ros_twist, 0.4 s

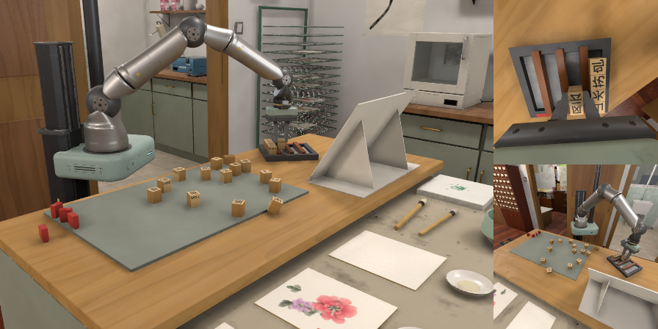R 615 251 58, 0 0 -100, -94 -35 0, 27. Base. Camera 835 -1341 468, -21 93 -30, 98 22 1

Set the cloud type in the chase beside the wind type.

twist: {linear: {x: 0.001, y: 0.002, z: -0.021}, angular: {x: 0.00, y: 0.00, z: 0.00}}
gripper: {position: 0.000}
cmd_vel: {linear: {x: 0.000, y: 0.000}, angular: {z: 0.000}}
